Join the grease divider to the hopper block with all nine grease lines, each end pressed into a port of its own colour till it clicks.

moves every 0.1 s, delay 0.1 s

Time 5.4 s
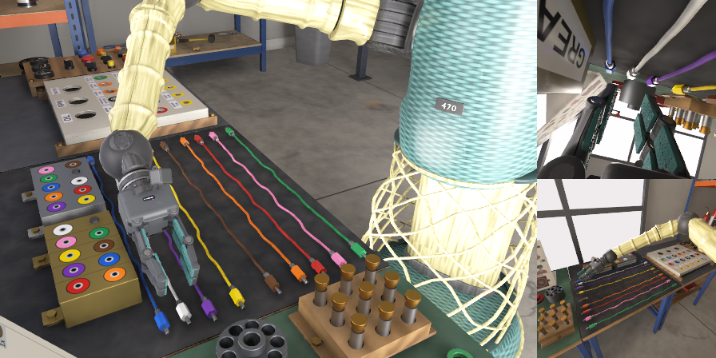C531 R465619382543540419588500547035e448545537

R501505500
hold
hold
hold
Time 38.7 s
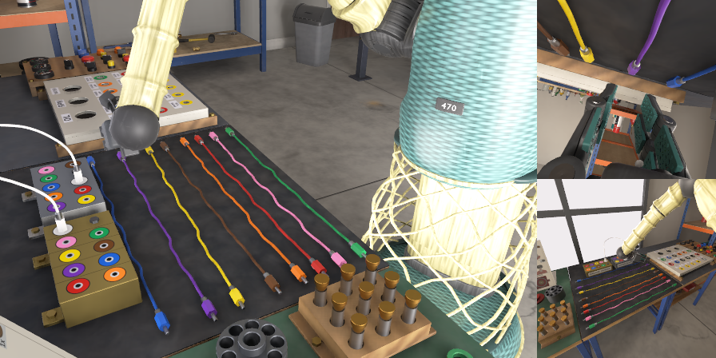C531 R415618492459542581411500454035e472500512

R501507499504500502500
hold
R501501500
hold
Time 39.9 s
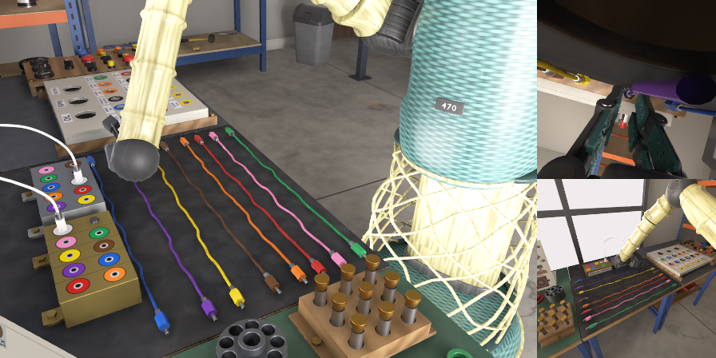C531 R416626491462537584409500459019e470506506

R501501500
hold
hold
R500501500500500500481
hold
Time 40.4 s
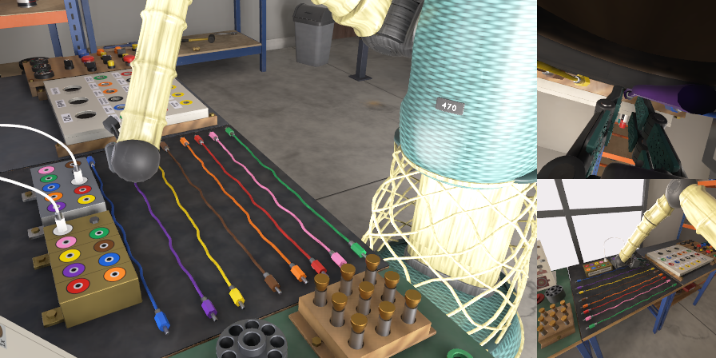C531 R416626491461537584409500459017e470507506

hold
hold
R500496500498500499500
R500488499496500498500
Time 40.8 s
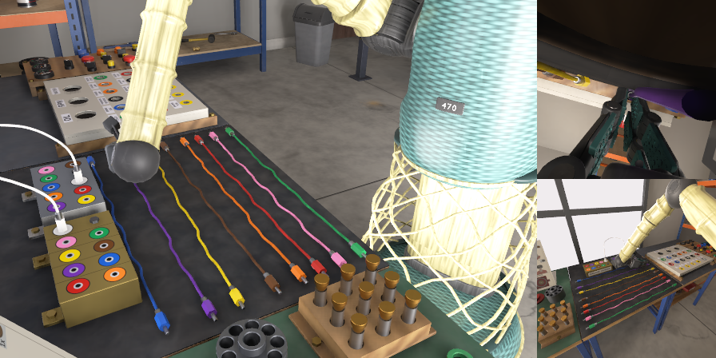C531 R416625491462538584409500459008e470506507

R500478497494502498500e501484522
R499470494491505497500e501482529
R498466491488507495500e502481533
R497466490487509494500e501483533
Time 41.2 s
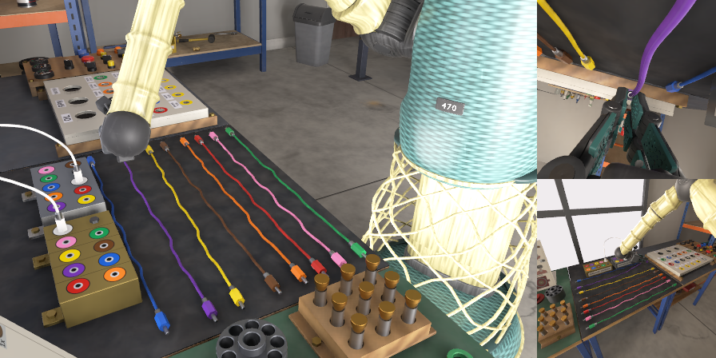C531 R415614489469551580407500464008e470498518

R497467488486511495500e500488530
R497470486486512496500e499492526
R498472485487512497500e499495521
R498471484487513498500e500495518
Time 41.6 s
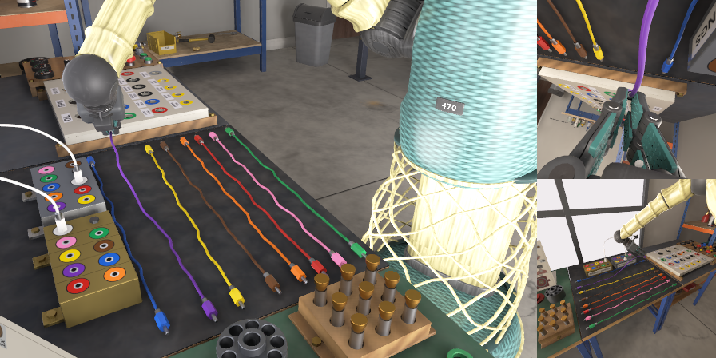C531 R414600483486568572402500481008e470494530

R499472482487513498500e500497516
R499472480486513499500
R500474480486513500500
R501475480486513500500
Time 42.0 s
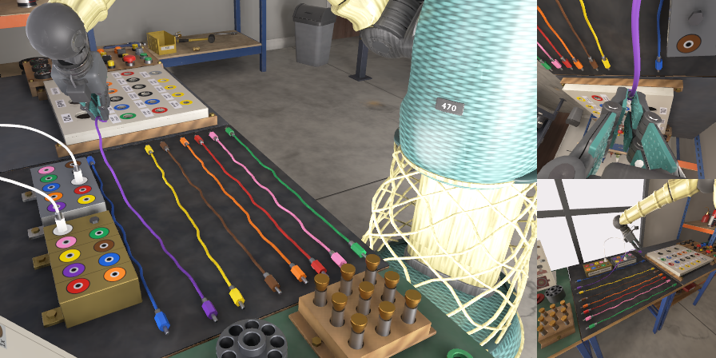C531 R413589475500582558400500501008e471492536

R502476480487512501500
R502479480487512501500
R503483480486513502500e499499515
R503487480486513503500e498500517
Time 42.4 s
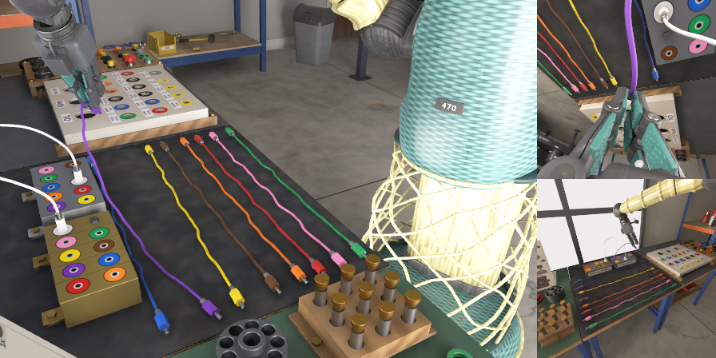C531 R414580466507592540402500519008e471491541

R504491480486513503500
R505494480486513504500
R506496480487513505500
R506497480487512505500
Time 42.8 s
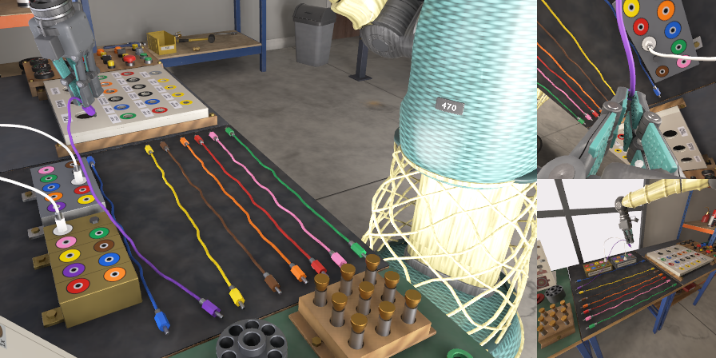C531 R416577457507598519408499538008e472490547

R507499480487512506500
R508500481487513507500
R508499483488513507500
R508499484488513507500e506494514
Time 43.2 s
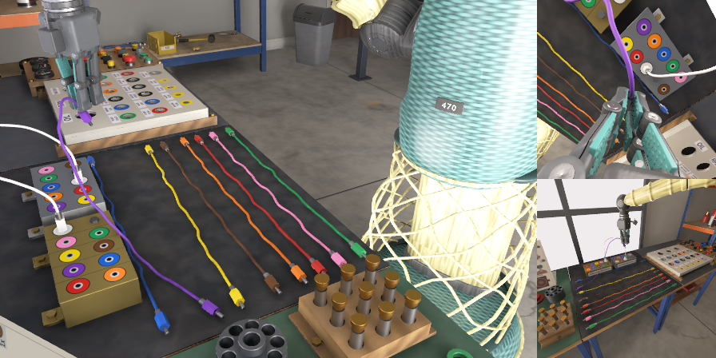C531 R419577449500600500417499555008e474487552

R508501486488513508500e507492514
R508503488489512509500e510488511
R509504489490513509500e513485505
R509506489491514509500
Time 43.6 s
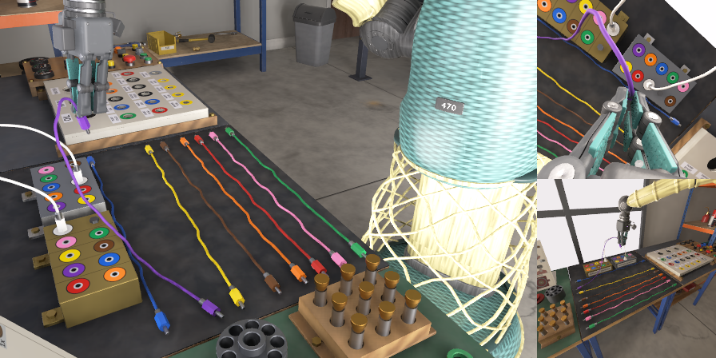C531 R422578444486598486429500570008e478482555

R508511490492514509500
R507516492493515509500
R502526492495515507500
R493536490498513504500e505497461
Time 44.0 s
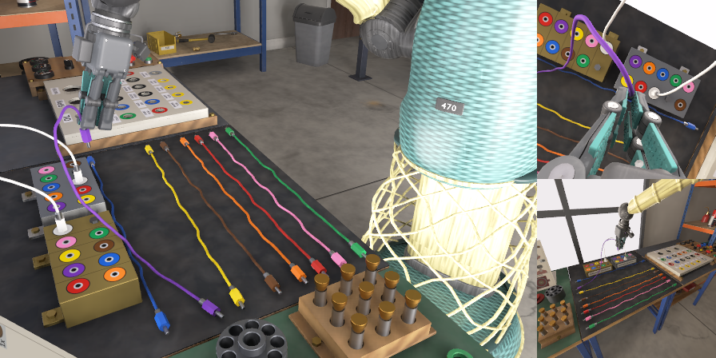C531 R424584440471594481444500583008e484475551

R483541488499509502500e492511463
R475538487
R475527487
R477517487
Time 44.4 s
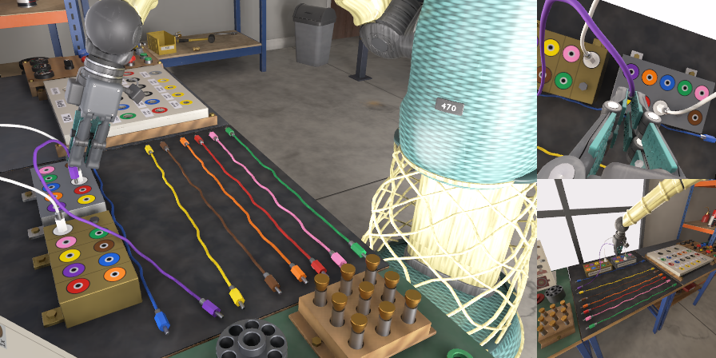C531 R415601435467593483454500589008e481480533

R481510490
R487505493
R493502496
hold
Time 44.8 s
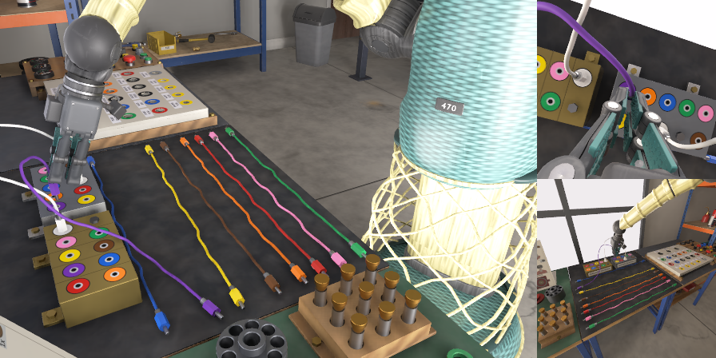C531 R409605431467593482453500588008e477485529

R500499499
hold
hold
R500503500500500499500
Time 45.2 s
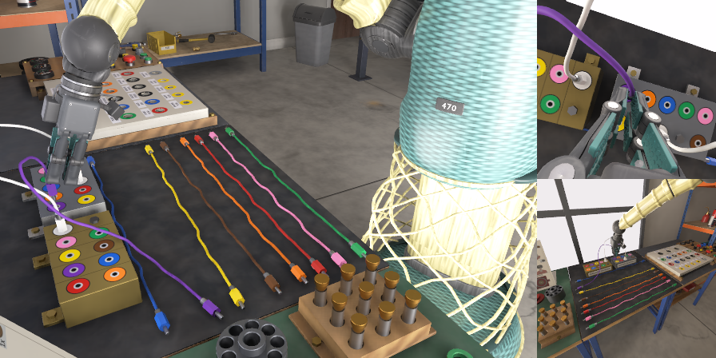C531 R409605431467593482453500588008e477485529

R500506499499500498500
R500507499
R500505500
R501505500500500500500
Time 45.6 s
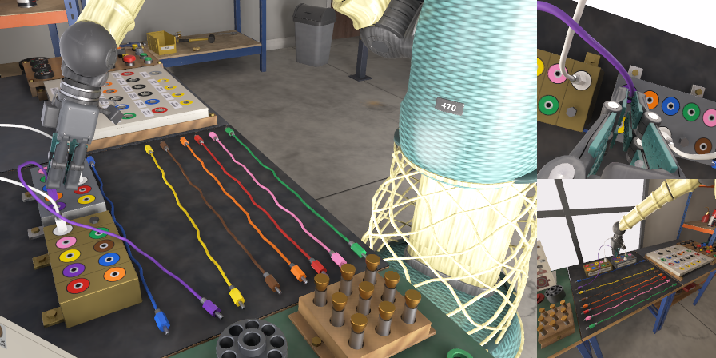C531 R409607431469593482453502588008e476487529

R501505500
R500504500e497503501
hold
hold
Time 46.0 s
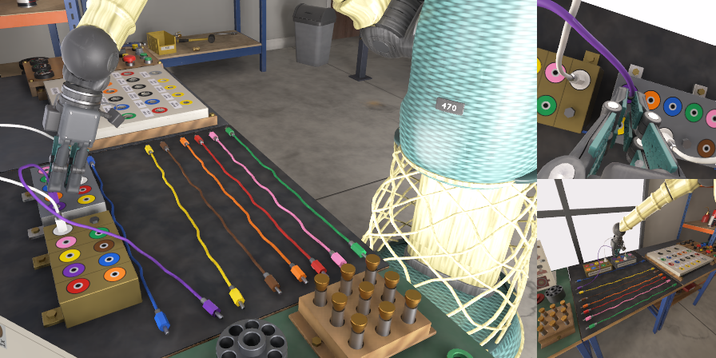C531 R409609431468593482453502588008e475488529

hold
R500504500
R500507500
R500510500
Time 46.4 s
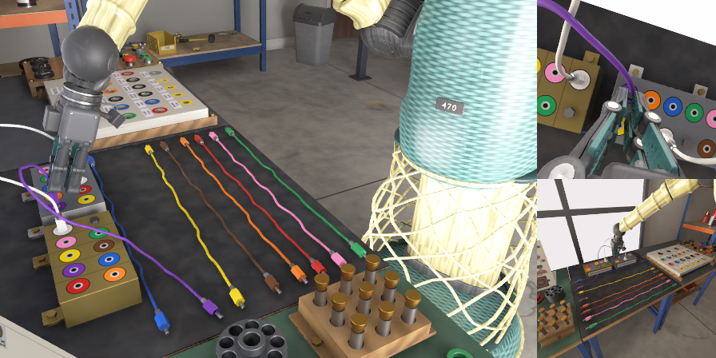C531 R409609431468593481453502588008e475488529

R501512500
R501510500
R501510500
R500511500
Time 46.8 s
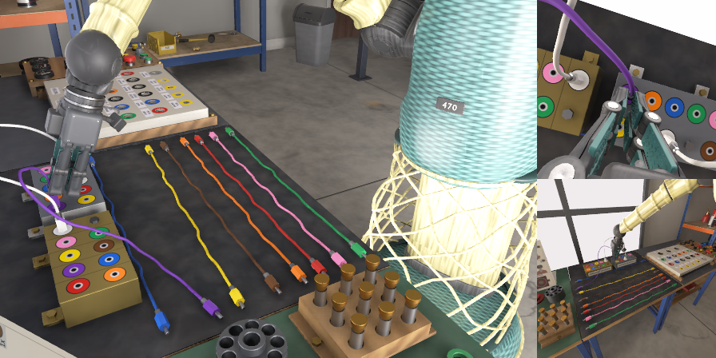C531 R409610431467592481453502588008e476488527

R500512501
R500513501
R500514501
R500515500
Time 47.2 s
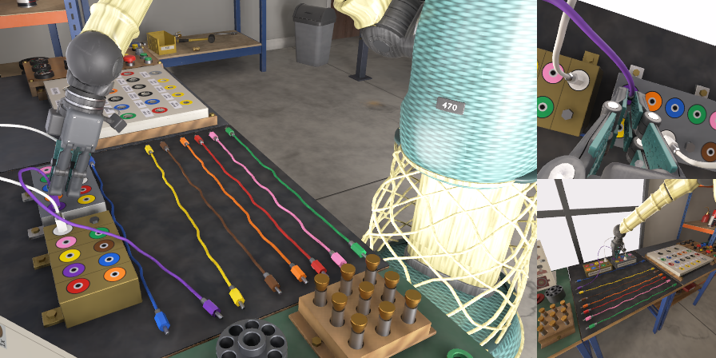C531 R409611431466592480453502588008e476488527

hold
R500514500
hold
hold
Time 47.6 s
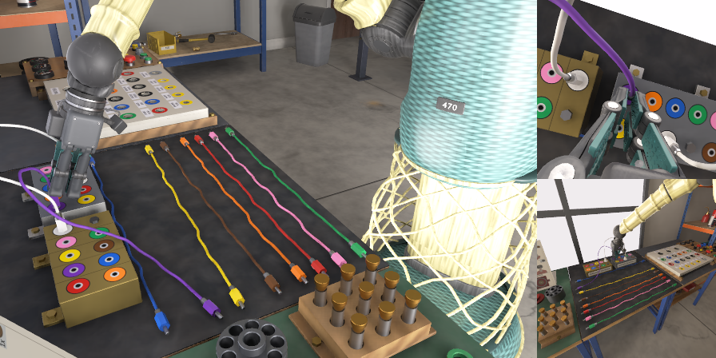C531 R409611431466592481453501588008e476488527

R500514500
R500513500
R501513500
R501514500
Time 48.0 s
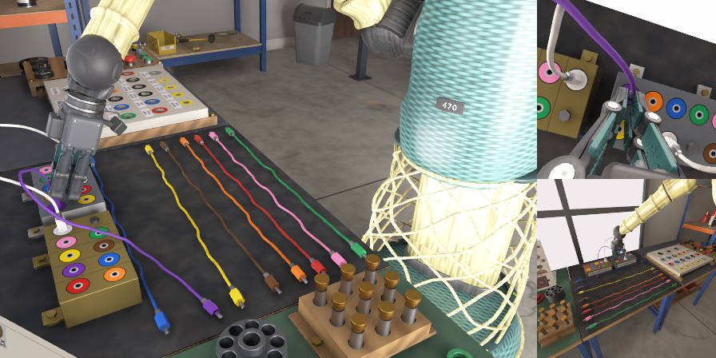C531 R409612431466592481453501588008e476488526

hold
hold
R500507499
R500502499
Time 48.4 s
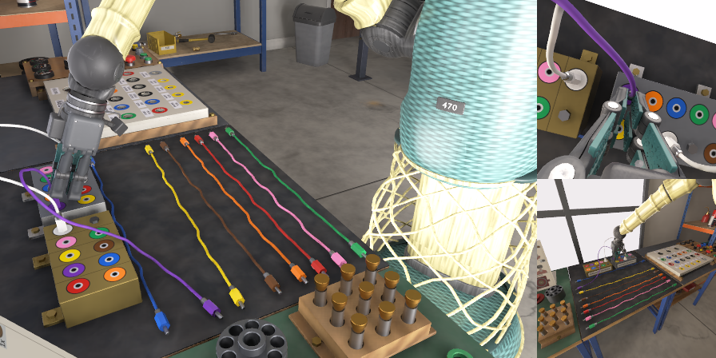C531 R409612431466592481453501588008e476488526

R500499499
R501498499
R501498499
hold
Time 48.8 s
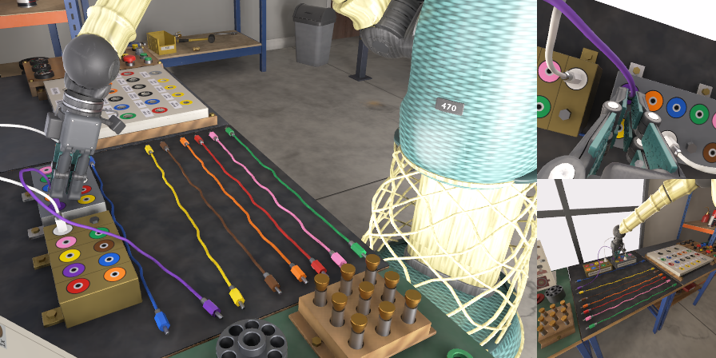C531 R409612431469593482453501588008e475489527

hold
R501498499500500500527
hold
hold
hold
